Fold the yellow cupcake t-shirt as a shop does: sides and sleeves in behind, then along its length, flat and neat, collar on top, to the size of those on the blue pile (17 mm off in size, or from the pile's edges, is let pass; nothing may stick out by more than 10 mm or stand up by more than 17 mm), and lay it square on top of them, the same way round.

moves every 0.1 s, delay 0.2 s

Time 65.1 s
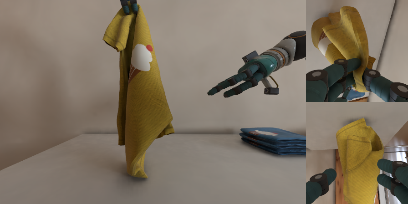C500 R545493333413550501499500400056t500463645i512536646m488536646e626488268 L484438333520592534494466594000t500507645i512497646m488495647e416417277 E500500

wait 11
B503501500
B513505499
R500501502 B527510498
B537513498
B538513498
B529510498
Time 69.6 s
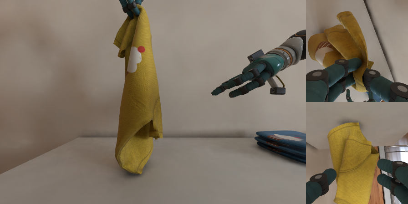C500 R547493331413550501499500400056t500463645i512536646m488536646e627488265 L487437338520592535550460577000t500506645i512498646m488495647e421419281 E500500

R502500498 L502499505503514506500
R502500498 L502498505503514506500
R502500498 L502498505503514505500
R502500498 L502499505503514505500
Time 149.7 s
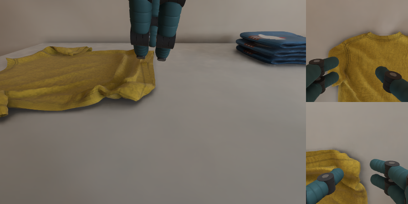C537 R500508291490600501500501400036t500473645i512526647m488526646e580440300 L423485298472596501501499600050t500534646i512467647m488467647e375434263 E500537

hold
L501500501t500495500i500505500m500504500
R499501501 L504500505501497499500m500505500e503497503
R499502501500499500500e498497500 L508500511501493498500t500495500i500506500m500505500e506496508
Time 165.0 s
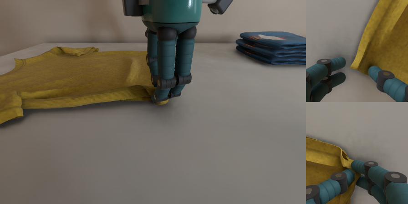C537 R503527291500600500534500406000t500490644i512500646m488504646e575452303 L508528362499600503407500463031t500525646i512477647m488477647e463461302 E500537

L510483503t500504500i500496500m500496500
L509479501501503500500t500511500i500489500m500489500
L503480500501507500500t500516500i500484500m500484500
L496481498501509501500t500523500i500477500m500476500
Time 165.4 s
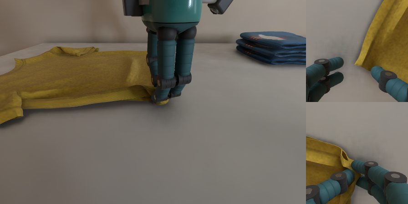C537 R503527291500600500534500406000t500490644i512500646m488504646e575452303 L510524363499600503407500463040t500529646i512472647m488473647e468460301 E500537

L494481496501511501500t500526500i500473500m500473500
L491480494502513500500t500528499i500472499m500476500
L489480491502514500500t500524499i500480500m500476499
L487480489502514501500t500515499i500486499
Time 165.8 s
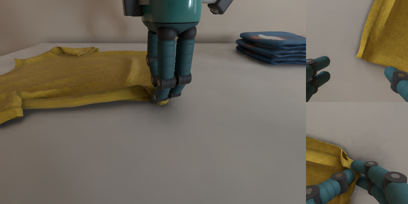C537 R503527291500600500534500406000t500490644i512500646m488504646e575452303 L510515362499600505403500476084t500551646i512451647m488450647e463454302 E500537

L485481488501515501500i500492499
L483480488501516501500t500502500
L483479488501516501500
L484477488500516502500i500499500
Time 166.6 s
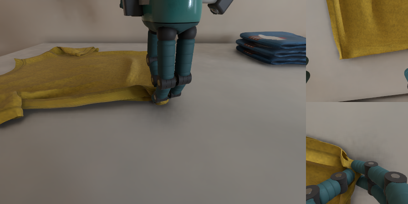C537 R503527291500600500534500406000t500490644i512500646m488504646e575452303 L497497353498600509403496522126t500575646i512426646m488426646e438440303 E500537

L482475488497517506500
L482475488497517507500
L482475488497517507500
L482476487496517507500
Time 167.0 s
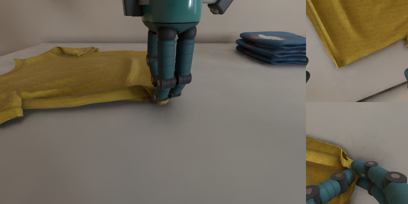C537 R503527291500600500534500406000t500490644i512500646m488504646e575452303 L489486347492599506412490546126t500575646i512426646m488426646e434434301 E500537

L481476487497517506500e490481491
L481476487497517506500e491475488
L480476487497516507500e492472485
L481476487497516506500e492471483
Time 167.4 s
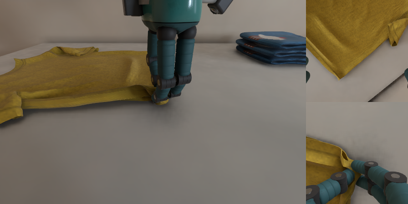C537 R503527291500600500534500406000t500490644i512500646m488504646e575451303 L481475342483598505429484568126t500575646i512426646m488426646e429427298 E500537

L481478487497516506500e490478485
L481478487497515506500e489485488
L481479488497515506500
L482481488497514506500
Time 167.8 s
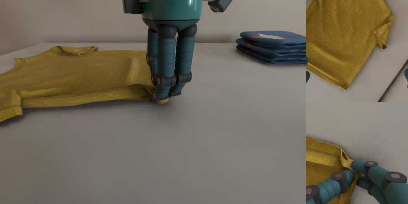C537 R503527291500600500534500406000t500490644i512500646m488504646e575451303 L472464336476597506449482584126t500575646i512426646m488426646e425415291 E500537

L482481488497514505500e490484485
L482481488498513505500e489483484
L483482488498513505500e488489487
L484484490498512505500
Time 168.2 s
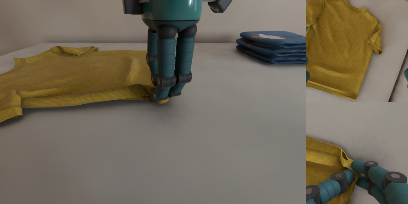C537 R503527291500600500534500406000t500490644i512500646m488504646e575451303 L464456331469595509471482594126t500575646i512426646m488426646e420410286 E500537

L484485491497511504500
L486485491498511504500
L487487490498510504500
L487488491498509504500
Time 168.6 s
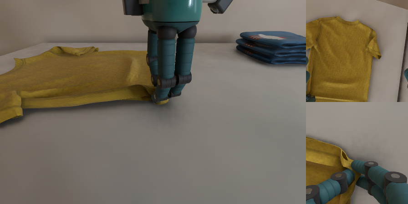C537 R503527291500600500534500406000t500490644i512500646m488504646e575451303 L457448326465593512490484598126t500575646i512426646m488426646e414407281 E500537

L488489493499508503500
L493494496
L498498499499501501500
hold
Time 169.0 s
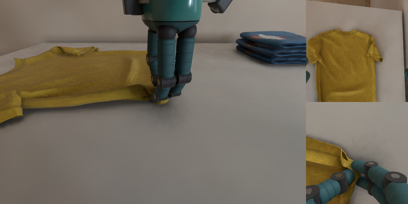C537 R503527291500600500534500406000t500490644i512500646m488504646e575451303 L451443322462591515505486599126t500575646i512426646m488426646e410405277 E500537

L501501500500500500500
hold
hold
L496504497499500499500t500496500i500505500m500505500
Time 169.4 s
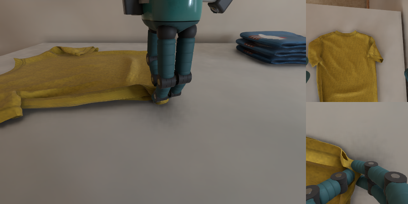C537 R503527291500600500534500406000t500490644i512500646m488504646e575451303 L450443322462591515506486599126t500575646i512426646m488426646e410405277 E500537

L493509494t500488500i500513500m500513500
L491512493499500498500i500512500m500512500
L491512492499501497500t500490500i500512500m500512500
L491513491499501497500t500493500i500512500m500512500
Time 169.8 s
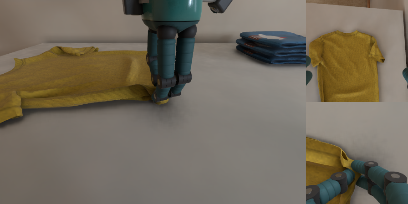C537 R503527291500600500534500406000t500490644i512500646m488504646e575451303 L449445321462592515506487599121t500570646i512432647m488432647e407406276 E500537

L490514491499500498500t500494500i500512500m500512500
L490516490499500497500t500494499i500512500m500512500
L489517489499501497500t500493499i500512500m500512500
L489517489498501497500t500492500i500512500m500512500
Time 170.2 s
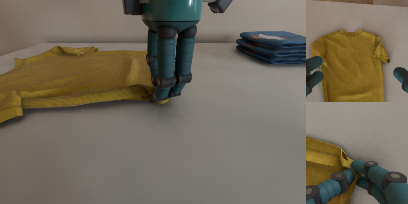C537 R503527291500600500534500406000t500490644i512500646m488504646e575451303 L445450317466593514507488599095t500559646i512447647m488447647e400409274 E500537

L489518489498500497500t500491500i500512500m500512500
L489519488498500497500t500491500i500512500m500512500
L489520488499501496500t500490500i500512500m500512500e482509487
L489521488499501496500t500491500i500505500m500505500e482509486
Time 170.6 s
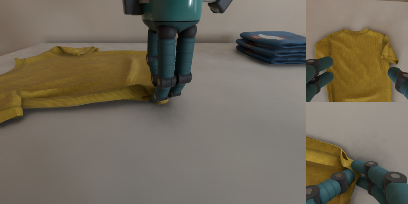C537 R503527291500600500534500406000t500490644i512500646m488504646e575451303 L440458312471595512507490599072t500550646i512461647m488461647e392414271 E500537

L489521487498501496500t500490500i500505500m500505500
L490522487498501496500t500488500i500504500m500504500
L490523487498501496500t500488500
L491524487498500497500t500493499i500507499m500507499
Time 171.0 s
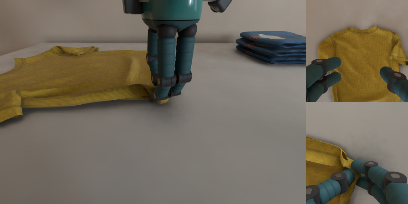C537 R503527291500600500534500406000t500490644i512500646m488504646e575451303 L436467306476597511508491599051t500539646i512471647m488471647e384418265 E500537

L492524487498500497500t500497500i500501500m500501500
L492524487498501496500t500498500
L493523487498501496500
L494523487498501496500
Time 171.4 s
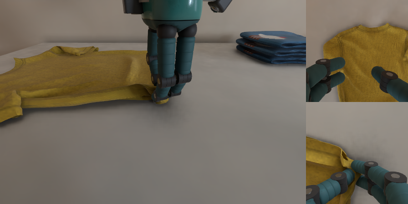C537 R503527291500600500534500406000t500490644i512500646m488504646e575451303 L432478300481598508508493599035t500528645i512476646m488476646e378424260 E500537

L495524488498501496500i500499500m500499500
L496524488499501496500
L497523488499501496500
L497523488498501497500
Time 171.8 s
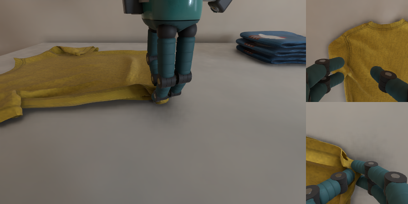C537 R503527291500600500534500406000t500490644i512500646m488504646e575451303 L429488295487599506509496599035t500527645i512475647m488475647e372429254 E500537

L497523489498502498500
L497522489499502498500
L498520490499502497500
L499514493499502498500
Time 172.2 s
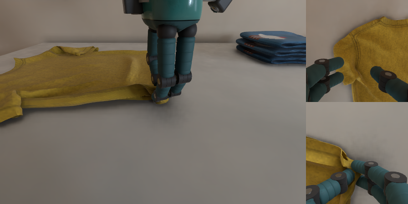C537 R503527291500600500534500406000t500490644i512500646m488504646e575451303 L428498290492600504511497599036t500527645i512474647m488474647e369433250 E500537

L499509496e500498497
L500507498e501495499
L501506498500501499500e502495499
L500506497499501499500e502490497
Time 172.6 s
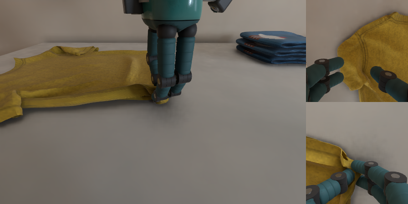C537 R503527291500600500534500406000t500490644i512500646m488504646e575451303 L428505286495600502514498599036t500527645i512474647m488474647e368434247 E500537

L499506497e503486496
L498509496499500499500e504486496
L498510496e503491498
L498506498e501497499
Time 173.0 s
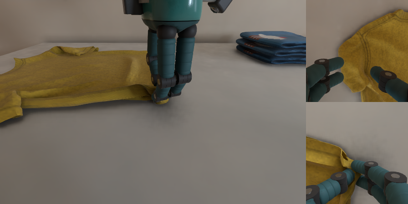C537 R503527291500600500534500406000t500490644i512500646m488504646e575451303 L428508285496600502515499599036t500527645i512474647m488474647e369430246 E500537

L499503499e499499499
L500501500500501500500e500499500
hold
L500500500500500500500
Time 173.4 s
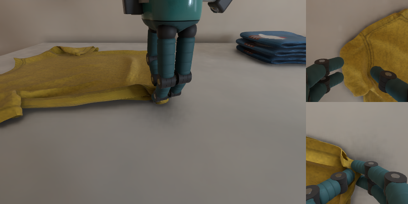C537 R503527291500600500534500406000t500490644i512500646m488504646e575451303 L427511284497600501515499599036t500527645i512474647m488474647e370428245 E500537

R500500501 L500500501 B499500500
R500500504 L500500503 B497500500
R500500506 L500499506 B494500500
R500500508 L500499508 B491500500
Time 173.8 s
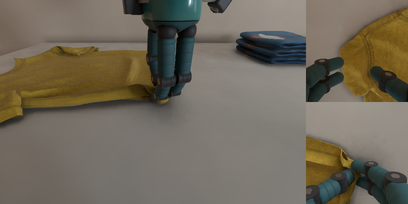C537 R503527292500600500534500406000t500490644i512500646m488504646e575451303 L427511284497600501515499599036t500527645i512474647m488474647e370428246 E500537

R500500510 L500500509 B489500499
R500500512e501498500 L500500511 B488500499
R500500514e501497500 L500500513e507492509 B486500499
R500500514 L500500514e508490510 B485501500
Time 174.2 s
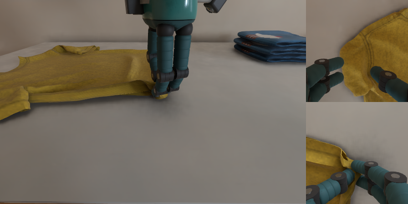C537 R503527296500600500534500406000t500490644i512500646m488504646e576452303 L427511288497600501515499599036t500527645i512474647m488474647e371425248 E500537

R500499514 L500499514 B485501500
R499501513 L500500513 B486500499
R500500513 L500500513 B487500499
R501500512 L500500512 B488500500
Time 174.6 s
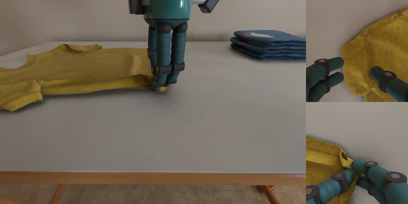C537 R503527302500600500534500406000t500490644i512500646m488504646e576451303 L427511294497600501515499599036t500527645i512474647m488474647e374422253 E500537

R500500510 L500500510 B490500500
R499500507 L500500507 B493500500
R500500505 L500500505 B495500499
hold
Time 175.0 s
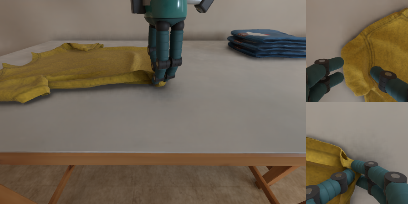C537 R503527307500600500534500406000t500490644i512500646m488504646e576452303 L427511299497600501515499599036t500527645i512474647m488474647e377421256 E500537

L500500501
hold
hold
hold
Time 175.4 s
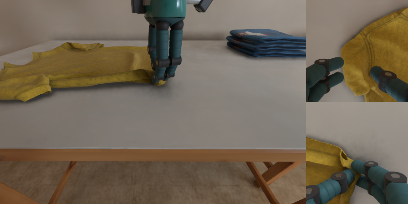C537 R503527307500600500534500406000t500490644i512500646m488504646e576452303 L427511300497600501515499599036t500527645i512474647m488474647e377420256 E500537

hold
L500503497
L500506495500499499500e496506498
L500508493e494508497
L500509493499499499500e494510499
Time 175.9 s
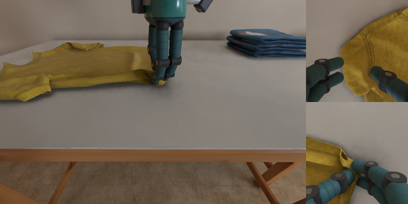C537 R503527307500600500534500406000t500490644i512500646m488504646e576452303 L427512299497600501515499599036t500527645i512474647m488474647e376422255 E500537

L500510493500498499500e496511500
L500512493500498499500e497508500
L500513495500498499500e497507501
L500513496499498499500e497507502
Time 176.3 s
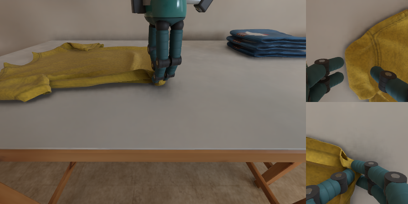C537 R503527307500600500534500406000t500490644i512500646m488504646e576452302 L427515296498600501513500599036t500527645i512474647m488474647e375425255 E500537

L500513498e499507504
L500513499e500505505
L501512499e499506505
L501511500
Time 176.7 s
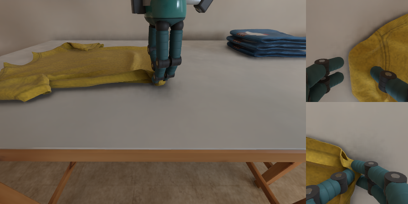C537 R503527307500600500534500406000t500490644i512500646m488504646e576452303 L427521295499600500511500599036t500527645i512474647m488474647e374428257 E500537

L500511500
L500509500
hold
hold
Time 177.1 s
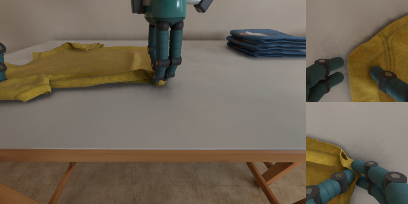C537 R503527307500600500534500406000t500490644i512500646m488504646e576452302 L427526294499600500511500599036t500527645i512474647m488474647e374430259 E500537

hold
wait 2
L500501500
L500502500
L500503500
